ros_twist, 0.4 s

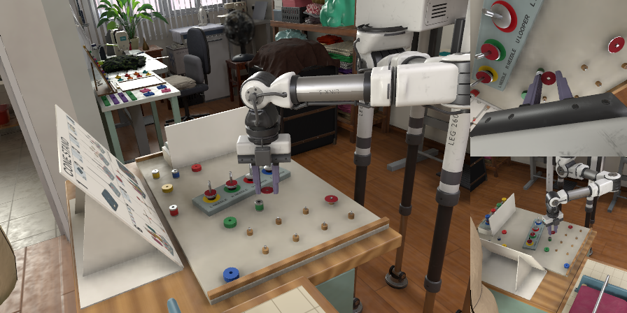R 657 58 69, 0 1 -100, -79 61 0, 28. Base. Camera 1040 666 501, -41 -80 -44, -86 50 -10

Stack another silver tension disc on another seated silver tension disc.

twist: {linear: {x: -0.050, y: -0.207, z: 0.069}, angular: {x: -0.02, y: 0.00, z: -0.05}}
gripper: {position: 0.001}
cmd_vel: {linear: {x: 0.000, y: 0.000}, angular: {z: 0.000}}
